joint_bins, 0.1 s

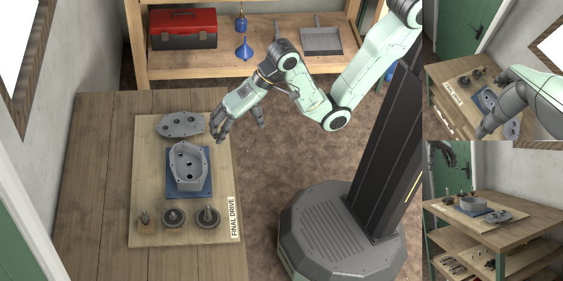R joints 5 19 133 3 -115 -2, 565 -10 279, 0 0 -100, 100 0 0, 115, tips 19 -13 148, 27 125 149, 5 126 150, -16 126 145. Torso joints 744. Camera 1005 838 1371, -24 -59 -77, -93 38 0

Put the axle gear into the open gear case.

128 126 128 128 130 128 255 128 128 128 128 128 128 128 128 128 128 128 128 121
